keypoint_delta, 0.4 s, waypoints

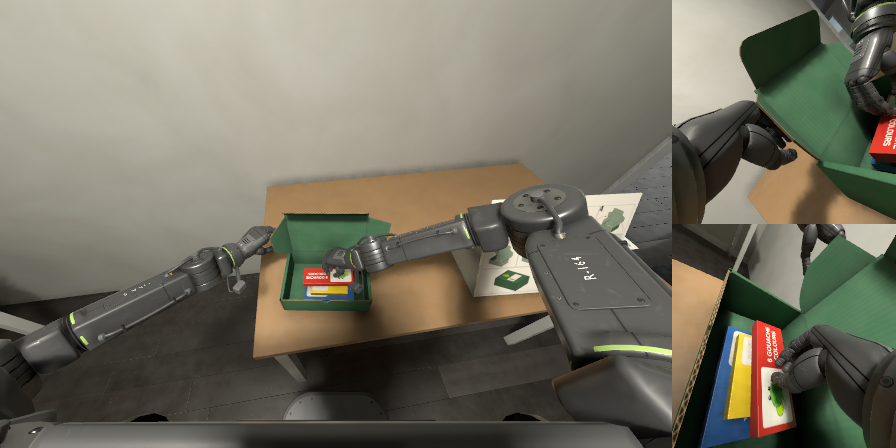R -10 601 332, -8 100 4, -86 -9 50, 8, tips 13 30 104, 17 50 106, 3 50 106, -10 51 102, -23 52 92. L -170 523 383, 40 79 47, -51 62 -60, 9, tips 13 -29 104, 17 -51 106, 3 -50 105, -11 -50 102, -23 -52 92. Base. Head 0 49. Camera 664, 0 75 66, 100 0 0

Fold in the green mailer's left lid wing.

R500510500508500496493498505t500492502i500500500r500500500l500500500 L533487484498504497503499503t500500500i500500500m500500500r500500499l500500500 B500500500
